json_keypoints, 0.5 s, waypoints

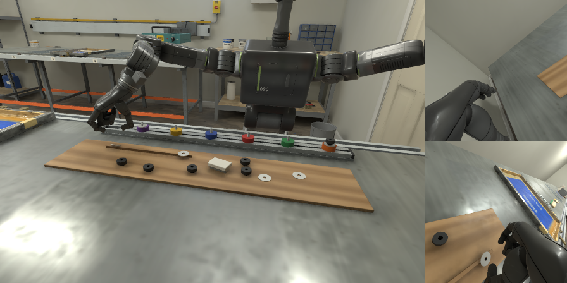R 594 -465 52, -1 0 -100, 51 -86 -1, 26, tips 17 18 107, 16 75 107, 6 43 74, -10 40 66, -22 39 60. L 504 382 333, 0 0 -100, -100 0 0, 96, tips 15 12 123, 21 -106 124, 4 -106 125, -13 -107 122, -28 -104 102. Base. Camera 1186 -51 337, -89 -17 -42, -20 98 2
{"right": {"points": [594.9, -465.1, 172.1, 582.5, -445.0, 52.2, 605.9, -484.5, 51.9], "thumb": [16.7, 18.2, 107.0], "index": [16.3, 74.9, 107.3], "middle": [6.2, 43.4, 74.0], "ring": [-10.3, 40.1, 65.8], "little": [-21.5, 39.4, 59.9]}, "left": {"points": [504.3, 382.6, 452.8, 446.2, 382.1, 332.8, 562.2, 382.2, 332.7], "thumb": [15.1, 12.0, 123.1], "index": [21.1, -105.7, 124.2], "middle": [4.0, -106.2, 125.3], "ring": [-12.5, -106.9, 121.5], "little": [-28.1, -104.4, 102.2]}, "base": [0.0, 0.0, 0.000]}

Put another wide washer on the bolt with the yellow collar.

{"right": {"points": [535.3, -473.9, 116.7, 580.4, -447.2, 6.3, 601.5, -487.4, 14.8], "index": [16.2, 74.8, 107.2], "middle": [6.2, 43.4, 74.1], "ring": [-10.4, 40.0, 65.7], "little": [-21.3, 39.4, 60.0]}, "left": {"points": [503.6, 382.2, 453.2, 445.5, 381.7, 333.2, 561.5, 381.8, 333.2]}, "base": [-0.1, 0.1, 0.000]}
